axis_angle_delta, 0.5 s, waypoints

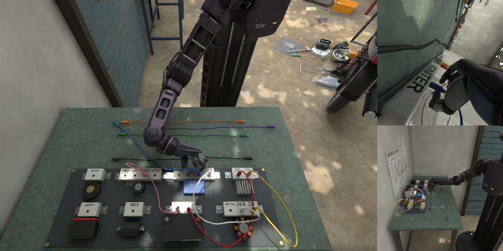R 519 -410 44, 93 10 -35, -11 99 1, 10, tips 16 23 90, 15 54 91, 5 37 55, -8 35 48, -19 35 44. Base. Camera 704 -507 636, -54 17 -83, 31 95 0

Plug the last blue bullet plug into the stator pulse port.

position: -9.9 -5.9 6.6; rotation: 0.14 0.09 -0.99 31.0; gripper: 0.9; thumb: -0.1 0.1 0.1; index: 0.0 0.1 0.0; middle: 0.0 0.0 0.7; ring: 0.0 -0.1 0.7; little: 0.0 -0.1 0.5
base: 0.0 0.0 0.0
